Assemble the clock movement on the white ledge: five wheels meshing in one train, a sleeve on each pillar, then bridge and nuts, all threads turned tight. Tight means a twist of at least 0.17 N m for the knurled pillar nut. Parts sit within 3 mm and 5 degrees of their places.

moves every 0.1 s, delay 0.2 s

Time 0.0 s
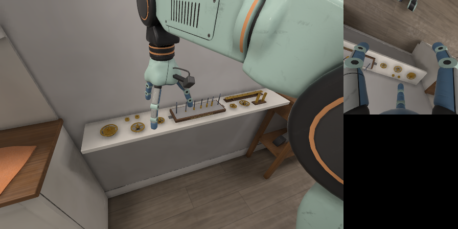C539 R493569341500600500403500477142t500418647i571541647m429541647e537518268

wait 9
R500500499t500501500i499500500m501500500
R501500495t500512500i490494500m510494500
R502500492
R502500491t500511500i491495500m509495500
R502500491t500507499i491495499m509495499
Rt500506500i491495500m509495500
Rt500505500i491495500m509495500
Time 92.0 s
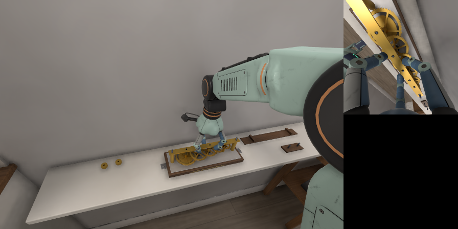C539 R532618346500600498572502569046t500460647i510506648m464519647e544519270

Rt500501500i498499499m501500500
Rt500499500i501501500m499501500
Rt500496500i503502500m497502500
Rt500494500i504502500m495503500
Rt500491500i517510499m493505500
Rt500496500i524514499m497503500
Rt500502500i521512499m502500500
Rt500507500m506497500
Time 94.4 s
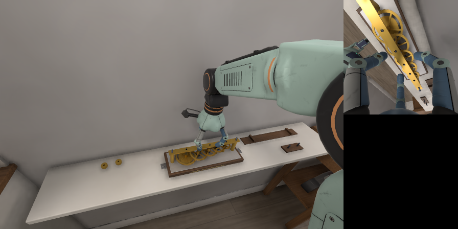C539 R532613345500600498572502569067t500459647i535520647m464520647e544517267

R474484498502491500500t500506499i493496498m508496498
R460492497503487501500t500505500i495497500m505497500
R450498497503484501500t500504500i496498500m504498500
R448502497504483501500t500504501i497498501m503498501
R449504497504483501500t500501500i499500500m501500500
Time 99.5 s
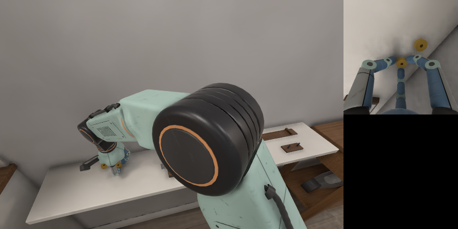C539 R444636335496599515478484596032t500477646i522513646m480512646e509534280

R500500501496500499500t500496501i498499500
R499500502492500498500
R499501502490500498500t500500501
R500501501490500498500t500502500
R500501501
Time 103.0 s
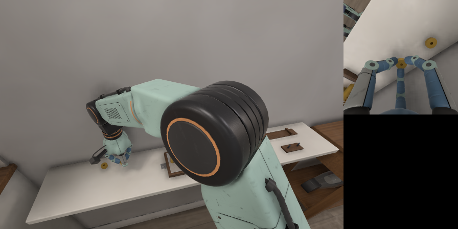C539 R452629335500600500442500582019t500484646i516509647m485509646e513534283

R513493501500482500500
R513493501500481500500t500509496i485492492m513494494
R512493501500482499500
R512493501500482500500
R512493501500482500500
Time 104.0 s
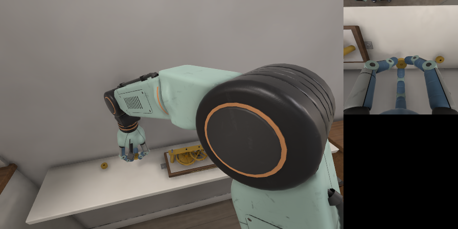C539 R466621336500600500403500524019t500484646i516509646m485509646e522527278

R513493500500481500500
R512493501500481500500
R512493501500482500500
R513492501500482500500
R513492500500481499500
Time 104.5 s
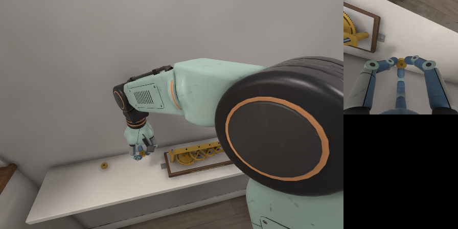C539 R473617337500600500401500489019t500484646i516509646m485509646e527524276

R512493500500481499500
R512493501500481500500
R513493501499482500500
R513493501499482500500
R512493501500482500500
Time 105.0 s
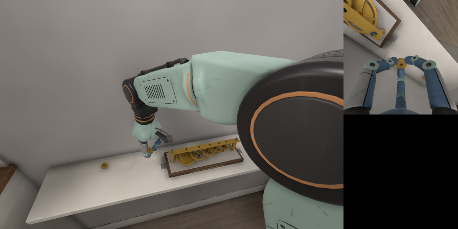C539 R480613337500600500411500455019t500484646i516509646m485509646e531522273

R512493501500481500500
R513493500500481500500
R513494501500482500500
R513495501500482500500
R512497501500481500500i484493491
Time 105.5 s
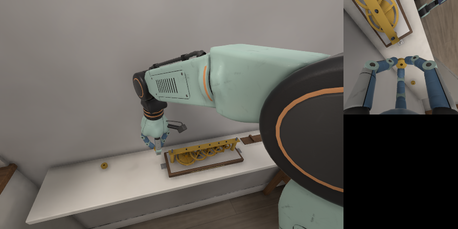C539 R487609337500600500432500427019t500484646i516509646m485509646e534520270

R512498500500481500500
R513499500500481499500
R513499501500482499500
R512499501500482500500
R512499501500482500500
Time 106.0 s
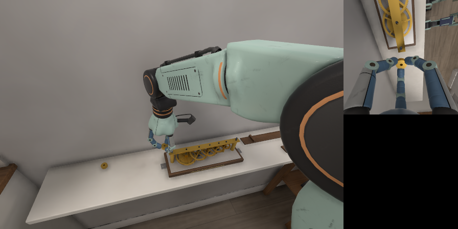C539 R494608338500600500461500408019t500484646i515509646m485509646e537519268

R512500500500483500500
R509503500500487500500
R506506500500491500500i486492492
R503504500500495500500
hold
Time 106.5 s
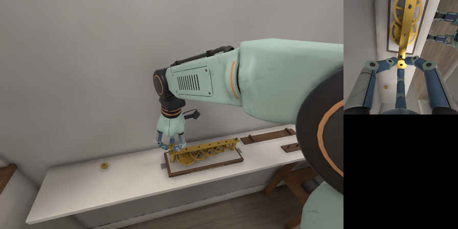C539 R499610338500600500488500401019t500484646i515509646m485509646e539518267

R500500500
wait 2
R500502501
R500505501
R500506501501500500500
R500505500
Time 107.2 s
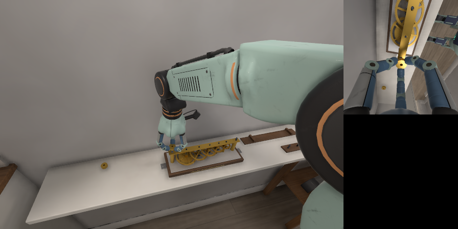C539 R499611338500600500489500401019t500484646i516509646m485509646e539518268

R500504500
R500505500
R500506500
R500505500
hold
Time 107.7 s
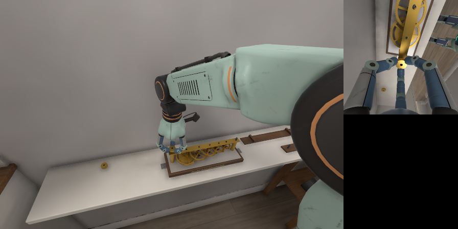C539 R499614338500600501490501401019t500484646i516509646m485509646e538518268

hold
R501501501500523500500
R501501501500546500500
R500500500500555500500
R500500500500555500500
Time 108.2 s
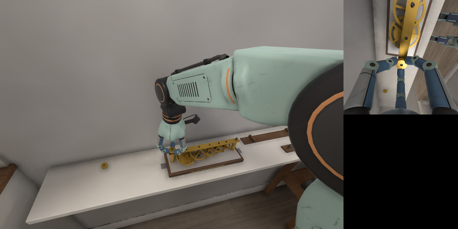C539 R499614338500600501467501406019t500484646i516509646m485510646e538519268

R500501500500555500500
R500501500500554500500
R500500500500554500500
R500500501500555500500
R499501501500555500500
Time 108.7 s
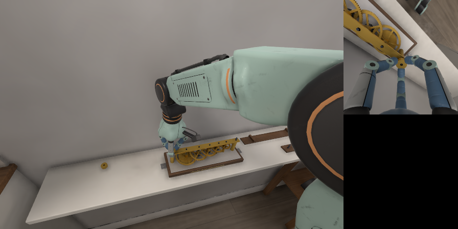C539 R499614338500600501402500480019t500484646i517508646m486509646e538518268

R499501500500555500500
R499500500500555501500t501509496i483495492m511494494
R499500501500555501500
R499500501500554500500
R499500501500554500500
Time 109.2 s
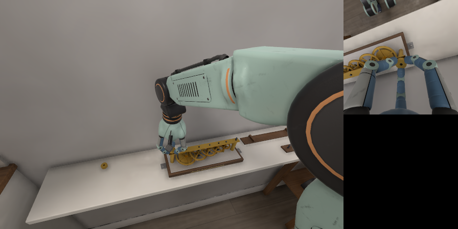C539 R499614338500600500432500574019t500483646i517508646m486509646e538519268

R499500501501555500500
R499500502501554500500
R499500502500555500500
R499500502500555500500
R500500502501555500500
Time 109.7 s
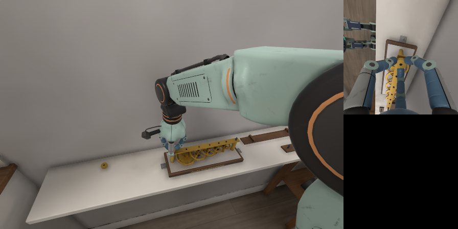C539 R499615338500600500528500596019t500483647i515508646m485508646e538519269

R500500502501551500500t501511495i486494493m513494493
R500500502500532500500
hold
R500500502501502500500
hold
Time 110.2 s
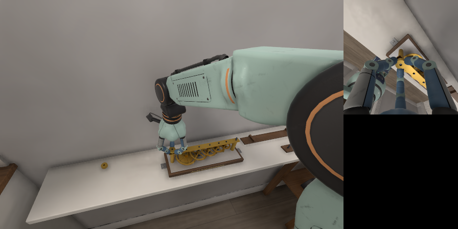C539 R499615338500600500588500547019t500483646i515509646m484508646e538519269

hold
R500500502500499500500t501508496i490495495m511496495
R500500502500497500500t500503499i497498499m504499499
R500500501500491500500t500499500i501501500m499500500
R500500501500482500500t500497500i503502500m497502500
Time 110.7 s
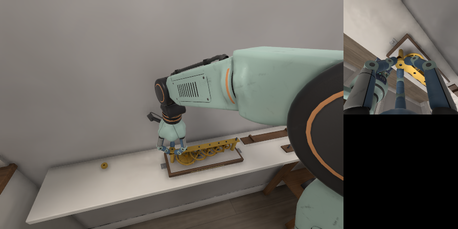C539 R499615338500600500588500547019t500483646i515509646m484508646e538519269

R500501501500467500500t500496500i504502500m497502500
R500501500500454500500
R500500500500448501500i501500500m499501500
R500499500500447501500t500498500i501500500
R500500500500448500500m500501500
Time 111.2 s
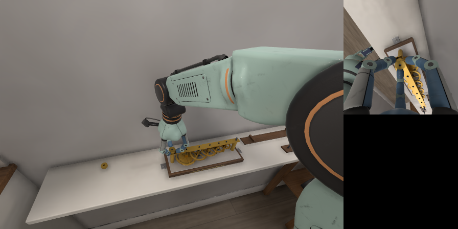C539 R499615338500600500549500587028t500478647i519511646m480510646e538519268

R500500500500447500500i501501500
R500500500500448500500m500501500
R500500500500448500500i501501501
R500500500500448500500
R500500500500448500500
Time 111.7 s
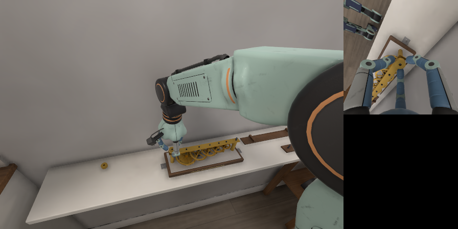C539 R499615338500600500445500584030t500477647i519512646m480511646e538519268

R500500500500448500500
R500500500500448500500
R500500500500448500500
R500500500500448500500
R500500500500447500500
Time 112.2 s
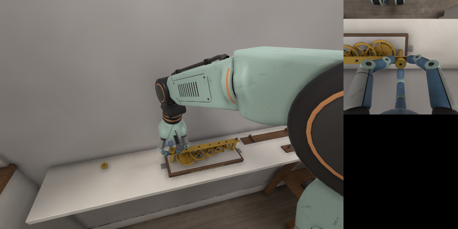C539 R499615338499600500401499510030t500477647i520512647m480511646e538519268

R500500500501447500500
R500500500501448500500
R500500500500448500500
R500500500500447500500
R500500500500452500500
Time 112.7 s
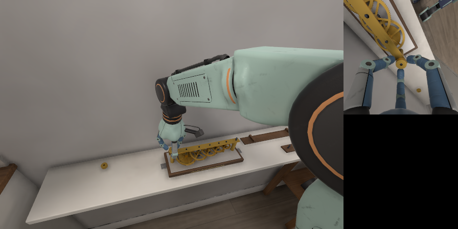C539 R499615338500600500437500422030t500477647i520512647m480511646e538519268

R500500500500470500500
R500500500500489500500
hold
hold
Rt500505500i495497500m504498500
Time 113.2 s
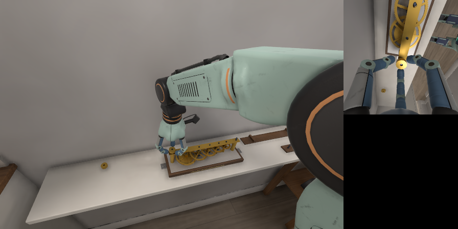C539 R499615338500600500489500401030t500477647i520512647m480511646e538519268

hold
Rt500505500i495497500m504498500
Rt500505500i499499499m504498500
Rt500505500m501500500
Rt500501499i497498498m502499499
Rt500504497i490494496m507496496
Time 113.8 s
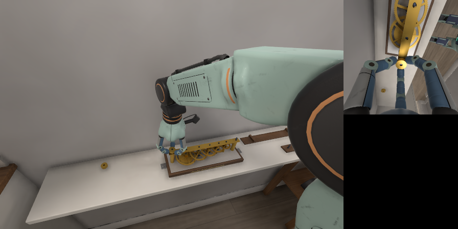C539 R499615338500600500489500401022t500483647i517510647m483510647e538519268

Rt500508495i485491493m512493493
R500500500500504500500t500511495i484491492m514492492
R500500500500523500500
R500499501500543500500
R500499500500553500500m513492494
R500500500500555500500
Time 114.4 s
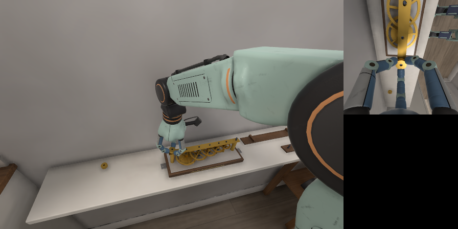C539 R499615338500600500457500410019t500484646i516509647m485510646e538519268

R500499500500554500500
R500499500500554500500
R500500501500554500500m512491493
R500500501500554500500
R500499500500554500500
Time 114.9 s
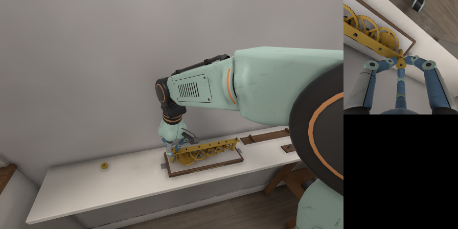C539 R499615338500600500400500491019t500484646i516509647m486509646e538518268

R499499500500554500500
R499500501500554500500
R500500501500555500500
R500499501500555500500
R500499501500555500500i485494493m511492494
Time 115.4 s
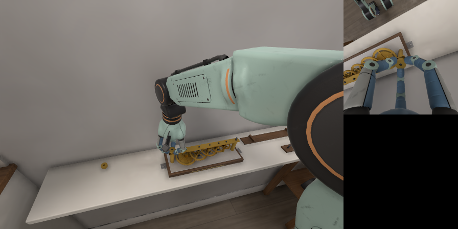C539 R499615338500600500440500580019t500483647i516508646m485509646e538519269

R500499500500555500500
R500499500501555500500
R500500501501555500500
R500499501500554501500
R500499501500554501500
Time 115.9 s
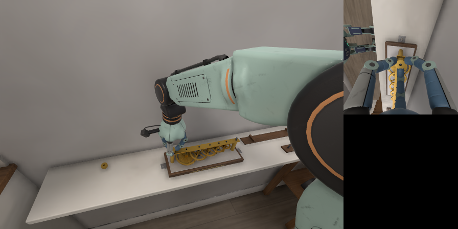C539 R499615338500600500539499592019t500483647i515509646m485508646e538519268

R500499501500551500500
R500499500500531500500i488493494m513492493
R500500500500511500500
hold
R500499501t500508496i492495496m509495495
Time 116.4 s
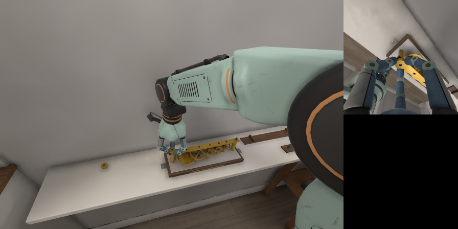C539 R499615338500600500589500546019t500483647i515509647m484508646e538519268

Rt500506497i494496497m507496496
R500500501501499500500t500502499i498499499m503499499
R500500500501497500500t500499500i501501500m499500500
R500499500500491500500t500497500i503502500m498502500
R500499500500483500500t500495500i504503500m496503500
R501500500500468500500m497502500
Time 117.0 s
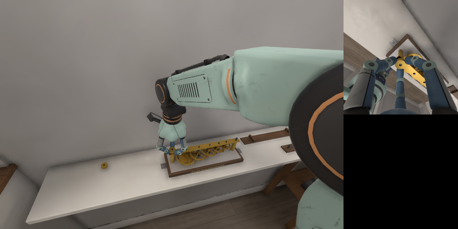C539 R499615338500600501585500552023t500481647i516510647m482508647e538518268

R501500499500455500500
R500500500500449500500i502500500m499501500
R499500500500447500500m500501500
R500500500500447499500
R500500500500447499500
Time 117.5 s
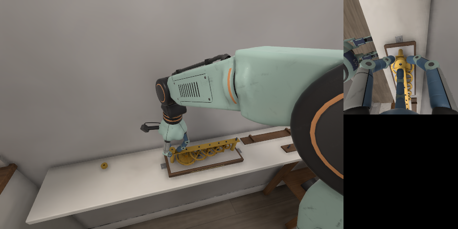C539 R499614338499600501522500598031t500477647i520512647m479511647e538518268

R500500500500447500500
R500501500499447500500
R500500500499447500500
R500500500500447500500
R500500500500447500500
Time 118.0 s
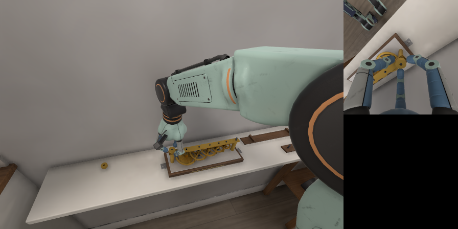C539 R499615338500600500430500572031t500477647i520512647m480511647e538519268

R500500500500448500500
R500500500500448500500
R500500500500448500500
R500500500500448500500
R500500500500447500500
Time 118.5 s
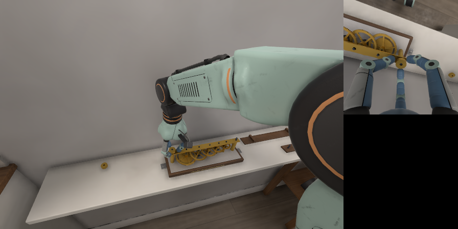C539 R499615338500600500402500480031t500477647i520512647m480511647e538518268

R500500500500447500500
R500500500500448500500
R500500500500447500500
R500500500500451500500
R500500500501470500500
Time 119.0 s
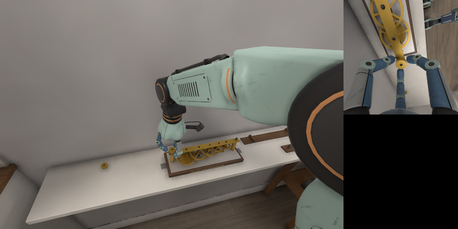C539 R499615338500600500471500404031t500477647i520512647m480511647e538519268

hold
R500500499500499500500
R500500500
Rt500505500i495497500m505498500
R500500500500500500500
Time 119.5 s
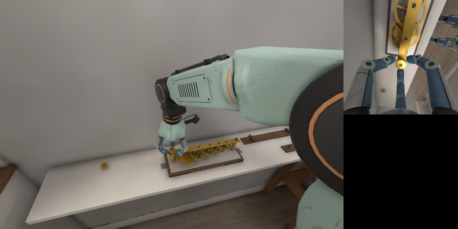C539 R499615338500600500489500401031t500477647i520512647m480511647e538518268

Rt500505500m505498500
Rt500505500i495497500m505497500
Rt500501499i498499499m502499499
Rt500505498i493496497m507496497
Rt500509495i488493493m512493493
Rt500511495i485492492m514492492
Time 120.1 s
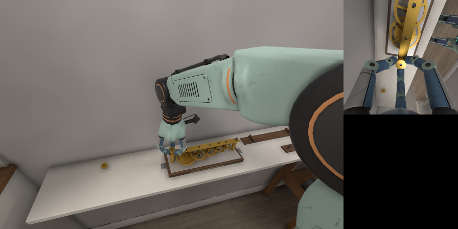C539 R499615338500600500489500401020t500482647i516509647m484509647e538518268

R500500500500504500500
R500499500500523500500i486493493
R500499500500543500500
R500499500500553500500
R500499500500554500500
R500499500500554500500
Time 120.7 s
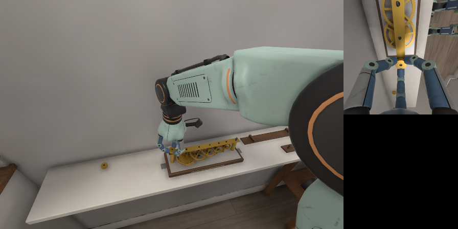C539 R499615338500600500448500415019t500483646i515508646m485509646e538518268

R500499500500555500500
R500499501500554500500
R500499501500554500500
R500499501500555500500
R500499500500554500500i485495492m512491493
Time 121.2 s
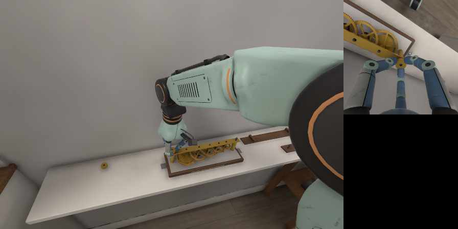C539 R499615338500600500400500501019t500483646i516508647m485509646e538518268

R500499500500554500500
R500499501500554500500
R500499501500554500500
R501499501501555500500
R501499501501555500500
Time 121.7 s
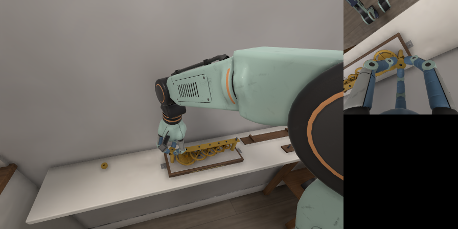C539 R499615338500600500448500586019t500483646i515508646m485509646e538519268

R501499501500555500500
R501499501500556500500
R501499500500554500500i485496493
R501499500500554500500
R501499500500550500500
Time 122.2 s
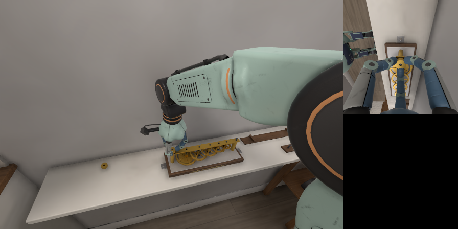C539 R499615338500600500548500588019t500482646i515508646m485508646e538518268

R501499500500532500500
R501499500501511500500
hold
hold
Rt500508496i489497495m510494495
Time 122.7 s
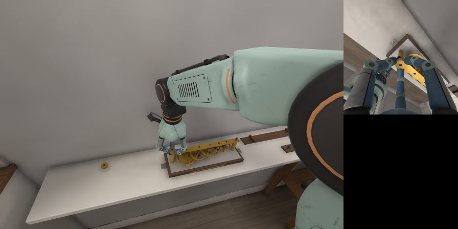C539 R499615338500600501589500546019t500483646i515508646m485508646e538518268

R501499500500497500500t500503499i496499499m503498499
R500499500500491500500t500499500i501501500m499501500
R500500500500482500500t500497500i503502500m497502500
R500500500500467500500t500496500i504502500m497502500
R501500500500454500500
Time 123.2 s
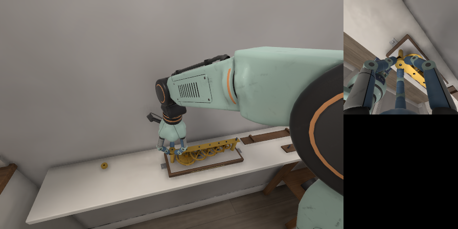C539 R499615338500600501584500554022t500481647i516509647m483509647e538518268

R500500500500449500500m498501500
R500500500500448499500t500499500i502501500m499501500
R500500500500447499500t500499500i501501500m499501500
R500500500500448500500
R500500500499448500500
